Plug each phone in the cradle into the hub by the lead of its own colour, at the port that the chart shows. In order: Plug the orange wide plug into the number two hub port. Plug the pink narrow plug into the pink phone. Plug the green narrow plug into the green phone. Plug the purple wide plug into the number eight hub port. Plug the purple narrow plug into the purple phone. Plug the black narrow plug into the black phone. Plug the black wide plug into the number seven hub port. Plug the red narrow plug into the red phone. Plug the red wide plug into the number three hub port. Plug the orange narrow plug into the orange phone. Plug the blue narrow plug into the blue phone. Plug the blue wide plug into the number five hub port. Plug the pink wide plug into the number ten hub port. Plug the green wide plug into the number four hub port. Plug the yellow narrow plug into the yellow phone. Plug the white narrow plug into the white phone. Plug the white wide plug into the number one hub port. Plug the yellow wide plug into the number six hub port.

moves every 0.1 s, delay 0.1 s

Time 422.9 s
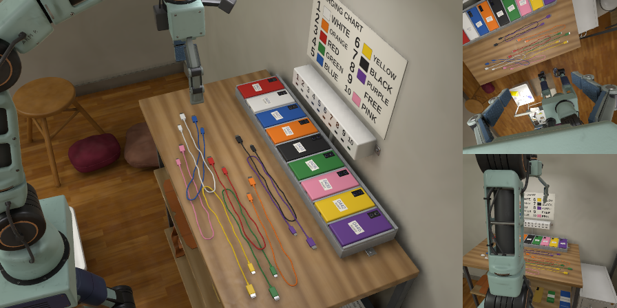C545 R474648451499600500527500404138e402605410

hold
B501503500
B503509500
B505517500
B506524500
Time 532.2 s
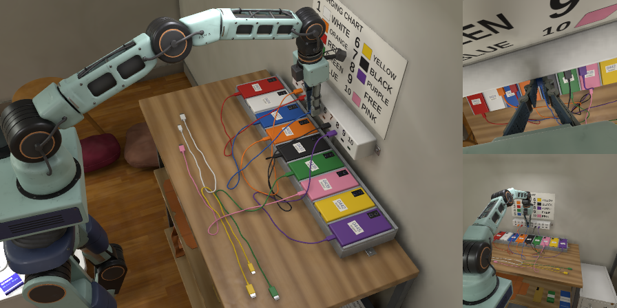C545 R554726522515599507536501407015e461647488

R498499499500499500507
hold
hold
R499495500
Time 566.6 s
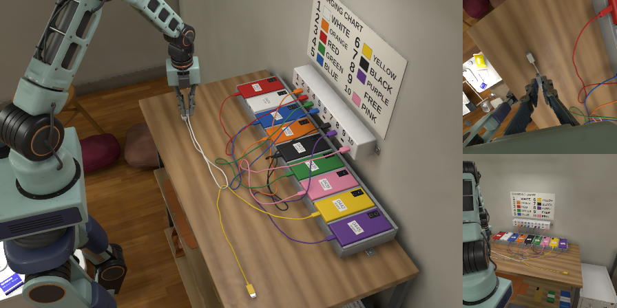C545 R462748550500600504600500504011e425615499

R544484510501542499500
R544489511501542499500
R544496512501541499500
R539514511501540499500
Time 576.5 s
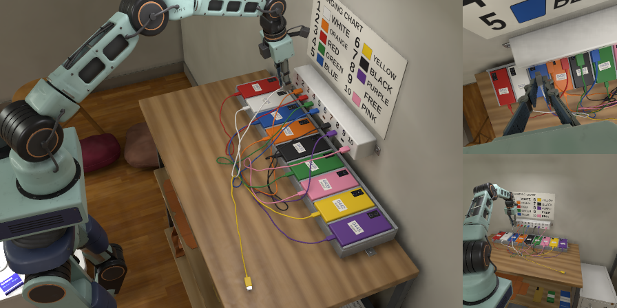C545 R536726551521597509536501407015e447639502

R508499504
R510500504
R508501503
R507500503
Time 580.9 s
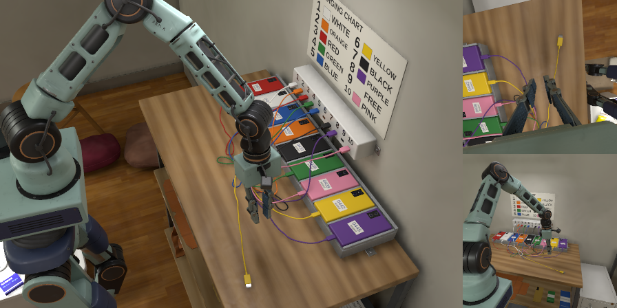C545 R513743440507599487411501455022e446618478

R487517445501516500500
R489515451500513500500
R490513460500510500500
R492511468500507500500
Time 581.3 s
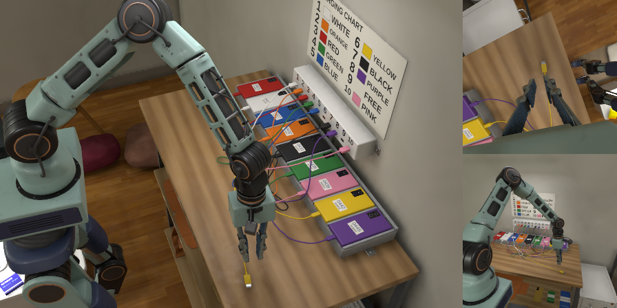C545 R507751414503599487402500480022e455622466

R494510477500504500500
R497508485500502500500
R499505492
hold
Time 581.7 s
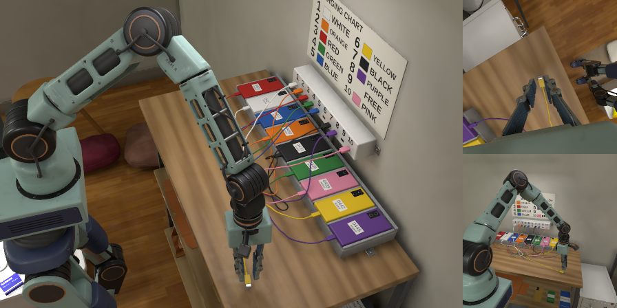C545 R505755405502599488401500486022e459625459

hold
hold
R499513511501501500500
R498526520502502500500
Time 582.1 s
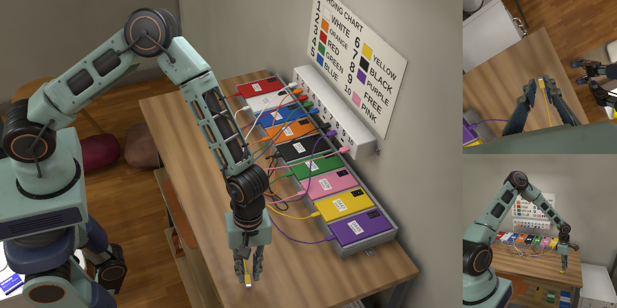C545 R505756405502599487401500486022e459625459

R499527515502502501500e510515504
R500519505e508513501
R500509500e504506498
R500503500e501501498
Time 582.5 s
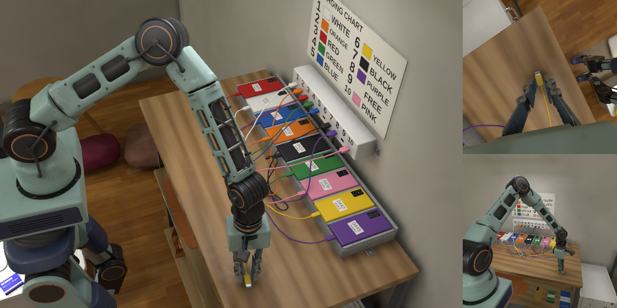C545 R505766411501599490401499488022e463631460

R500500500500500499503e500500499
hold
hold
R500500500500500500475
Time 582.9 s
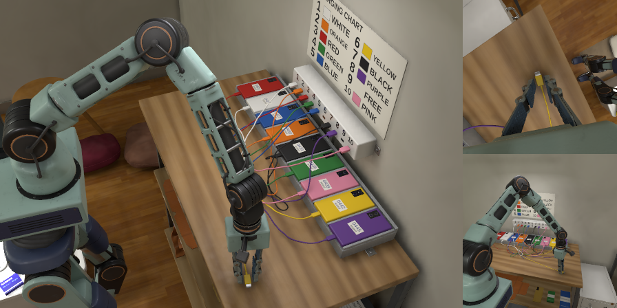C545 R505766411502599490401500488025e463631460

hold
hold
hold
hold
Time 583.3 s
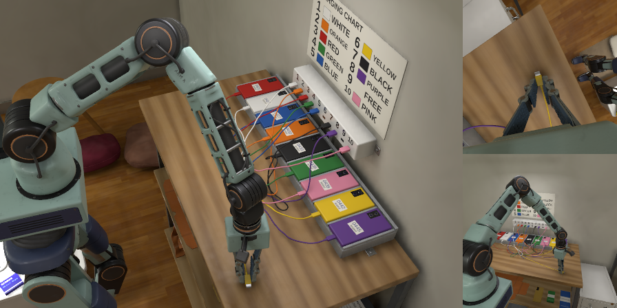C545 R505766411502599490401500488015e463631460

hold
R500489500
R500476502500498500500
R503466509500494500500
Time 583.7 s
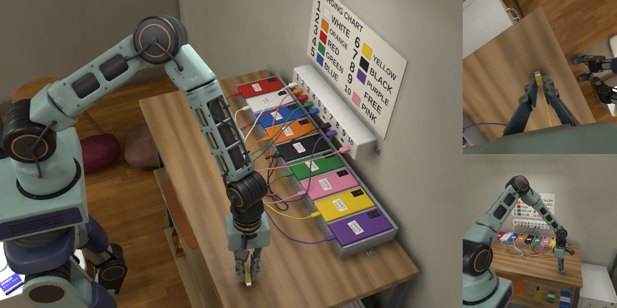C545 R505763411502599490401501488015e462630460

R507462520500489501500
R513464535499483501500
R518471548499479500500
R521475555499475500500
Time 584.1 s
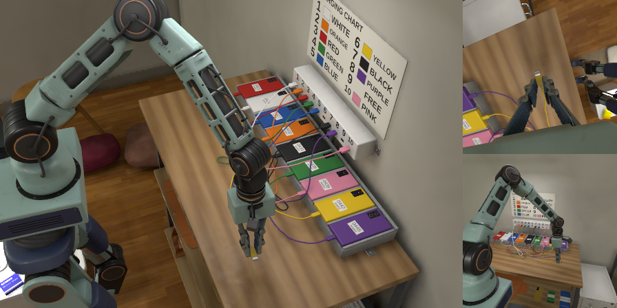C545 R509747422504599490405501468015e454620466

R521479556499473500500
R521480556499471499500
R521480556500470499500
R521480555500469499500
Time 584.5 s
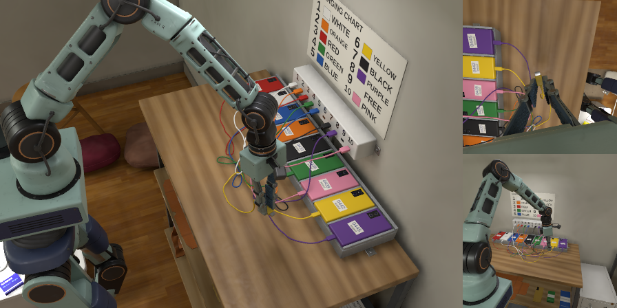C545 R518738447509599491427500432015e446615474

R522480555500468499500
R521480557500468499500
R521480556500468498500
R521480556500469498500e500504508
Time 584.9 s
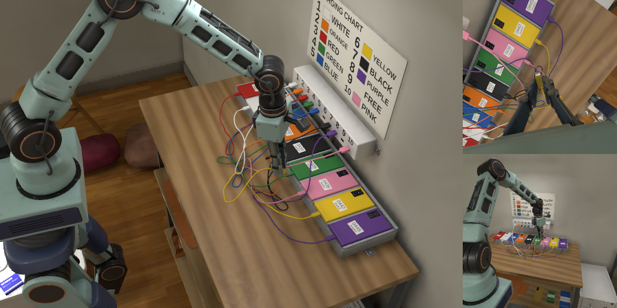C545 R526730468513599495462500408015e443614477

R521479557501470499500
R521480558501472499500
R521482553500475499500
R521494547501479499500
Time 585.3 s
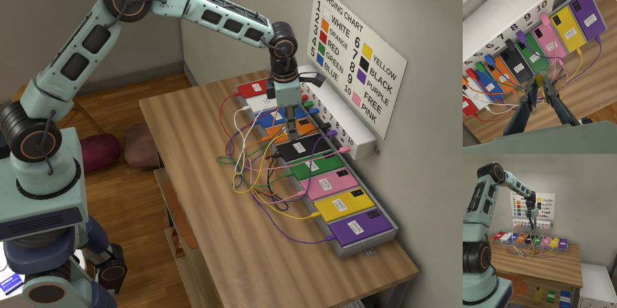C545 R535721493516599502506501400015e444617481

R522508537501483499500
R523518522501488499500
R523520513501492499500
R520514508501496499500
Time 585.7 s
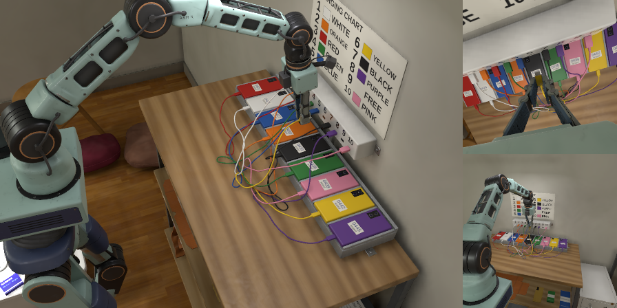C545 R545722509515599506533501406015e453628484

R516506505
R508501503
R503501500
hold
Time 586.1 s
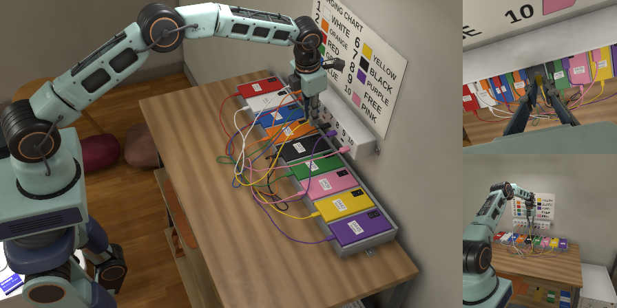C545 R552726512516599507536501407015e458637484

hold
R505500502
R509500504
R509500504
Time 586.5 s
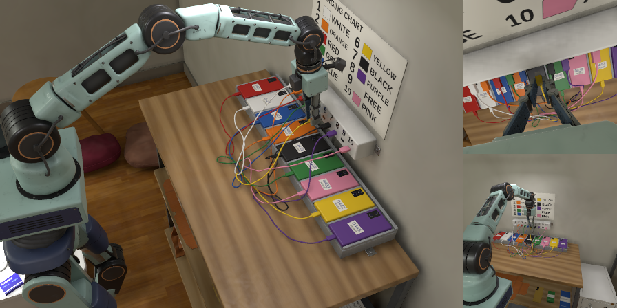C545 R553726513516598507536501407015e459638483

R508500504
R506500503
R507500503
R506499502
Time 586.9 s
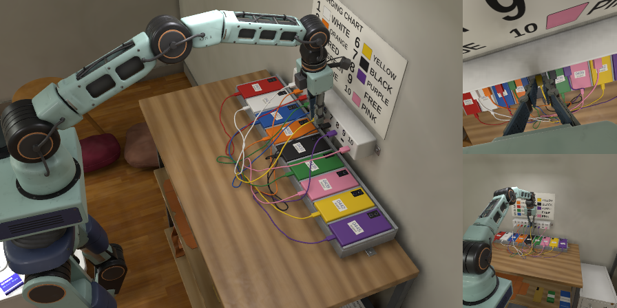C545 R556726514515599507536501407015e462644483

hold
hold
hold
R507500503
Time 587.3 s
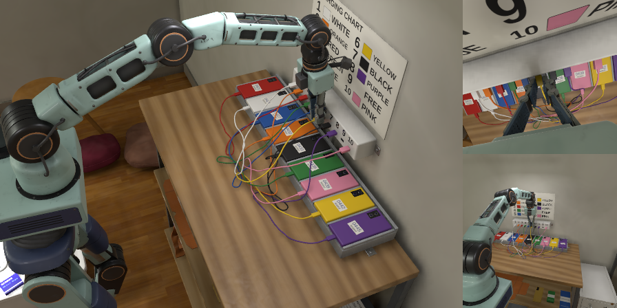C545 R556726514514599507536501407015e463646483

R510500504
hold
hold
R502500501
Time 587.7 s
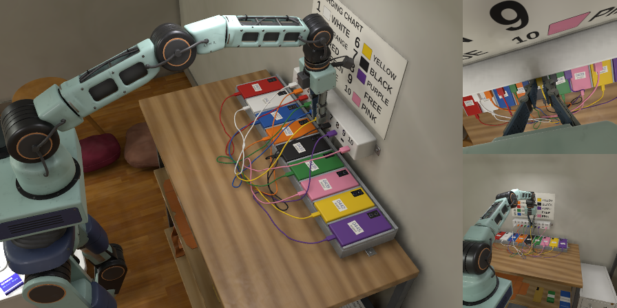C545 R557726514514599507536501407015e464649483

R499500499
R498500499
hold
R498499499500500500500
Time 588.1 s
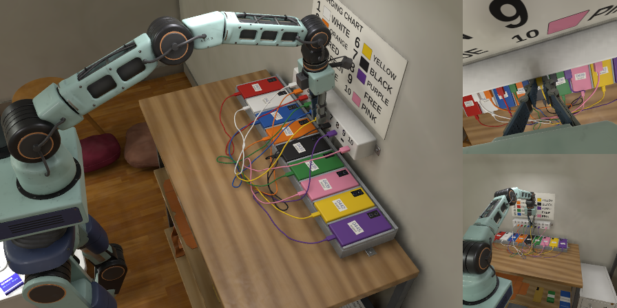C545 R557726514516598507536501407015e463645483

hold
hold
R498499499500500501510
R498499499500500501507
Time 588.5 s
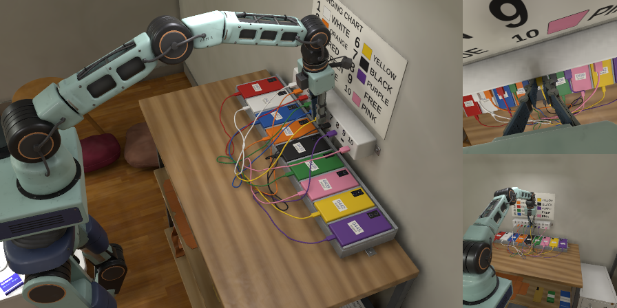C545 R557726514516598508536501407015e462644483

hold
hold
hold
hold
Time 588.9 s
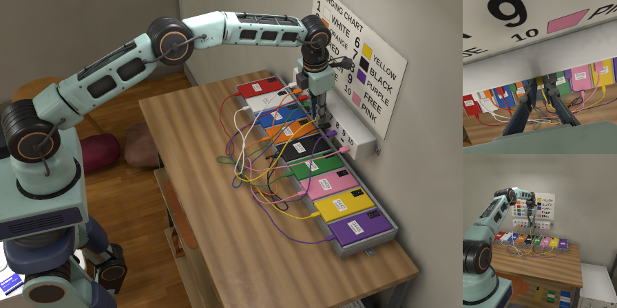C545 R557726514516598508536502407017e463645483

R500499500
R499490500
R496479499500499499540
R490469499500495498540
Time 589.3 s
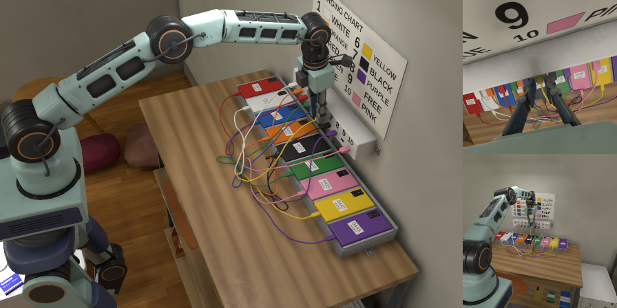C545 R556723514516598508536502407022e462644483

R484464501501492497540
R478463506502489497540
R473465509502487497540
R475473511501489497540
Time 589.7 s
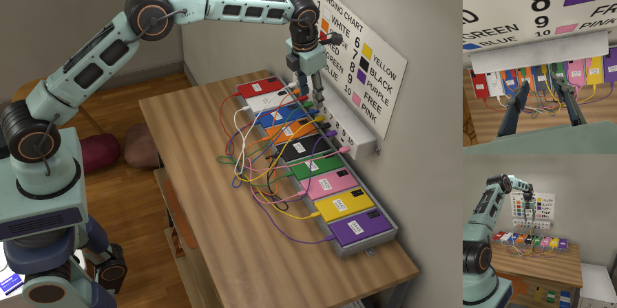C545 R548708516519597512549501413063e454628481

R479480513501492498540
R485486512501496499540
R490489509500499500539
R494495505
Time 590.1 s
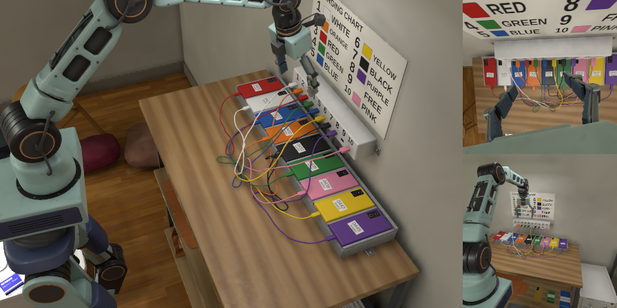C545 R540699521521596516557501418120e444617480

hold
hold
hold
hold
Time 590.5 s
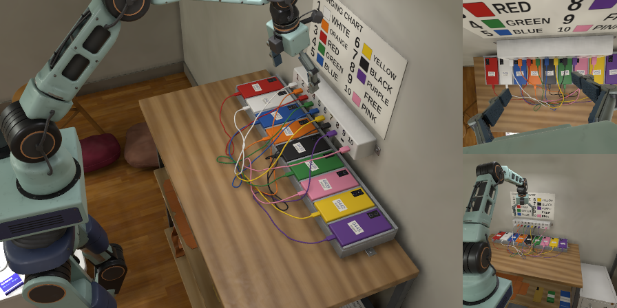C545 R539699521521597515557501418137e443616480

hold
hold
hold
hold
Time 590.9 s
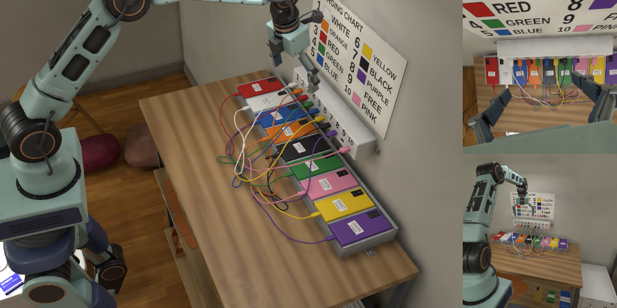C545 R539699521521597515557501418137e443616480

hold
hold
hold
hold
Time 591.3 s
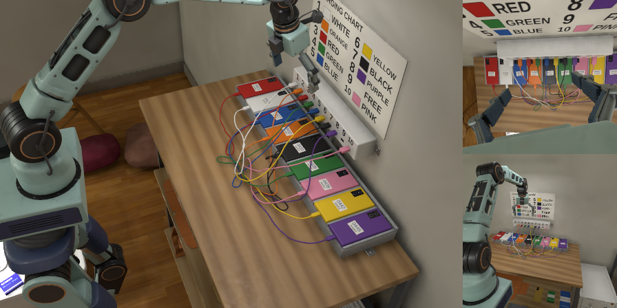C545 R539699521521597515557501418137e443616480

done
